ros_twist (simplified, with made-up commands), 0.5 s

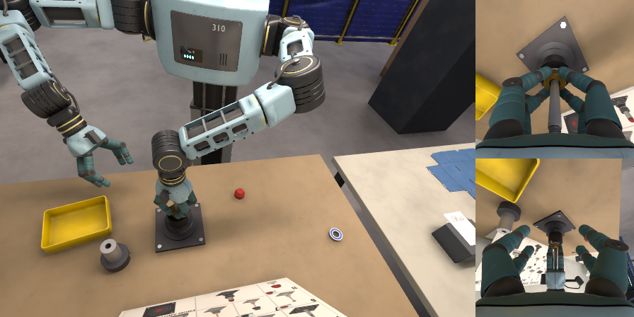R 434 -183 1011, 15 53 -84, -97 26 0, 70, tips 19 -43 131, 19 43 131, -19 43 131, -19 -43 131. L 483 1 959, 0 0 -100, 23 97 0, 7, tips 19 12 130, 19 -12 130, -19 -12 130, -19 12 130. Base. Camera 814 144 1544, -69 0 -73, -12 99 11

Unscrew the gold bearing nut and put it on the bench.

right_twist: {linear: {x: 0.000, y: 0.000, z: 0.001}, angular: {x: 0.00, y: 0.00, z: 0.00}}
right_gripper: {position: 0.071}
right_thumb: {thumb_x: 0.000, thumb_y: 0.000, thumb_z: 0.000}
right_index: {index_x: 0.000, index_y: 0.000, index_z: 0.000}
right_middle: {middle_x: 0.000, middle_y: 0.000, middle_z: 0.000}
right_ring: {ring_x: 0.000, ring_y: 0.000, ring_z: 0.000}
left_twist: {linear: {x: 0.000, y: 0.000, z: 0.001}, angular: {x: 0.00, y: 0.00, z: -0.12}}
left_gripper: {position: 0.015}
left_thumb: {thumb_x: 0.001, thumb_y: 0.023, thumb_z: 0.006}
left_index: {index_x: 0.000, index_y: -0.033, index_z: 0.011}
left_middle: {middle_x: 0.000, middle_y: -0.037, middle_z: 0.012}
left_ring: {ring_x: 0.000, ring_y: 0.035, ring_z: 0.012}
cmd_vel: {linear: {x: 0.000, y: 0.000}, angular: {z: 0.000}}
